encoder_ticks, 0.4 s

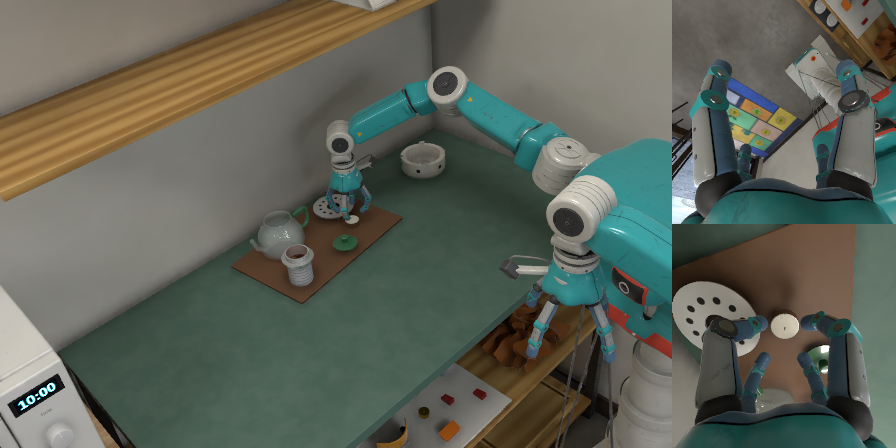R joints 93 106 -128 67 -58 66 100, 284 -753 61, -1 -1 -100, 70 71 -2, 52, tips 0 -33 123, 33 0 123, 0 33 123, -33 0 123. L joints 113 39 -63 84 -65 109 -14, 413 71 344, 0 0 -100, 0 -100 0, 126, tips 0 73 123, 73 0 123, 0 -73 123, -73 0 123. Torso joints 428. Base. Camera 1030 553 1109, -38 -71 -59, -83 54 -12
3101,3257,597,2814,1388,2794,3191,52,0,-33,123,33,0,123,0,33,123,-33,0,123,3332,2495,1331,3001,1307,3285,1886,126,0,73,123,73,0,123,0,-73,123,-73,0,123,428,0,0,2048

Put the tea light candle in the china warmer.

2988,3236,656,2817,1421,2743,3182,52,0,-33,123,33,0,123,0,32,123,-33,0,123,3334,2495,1332,2999,1308,3287,1885,126,0,73,123,73,0,123,0,-73,123,-73,0,123,426,0,0,2048
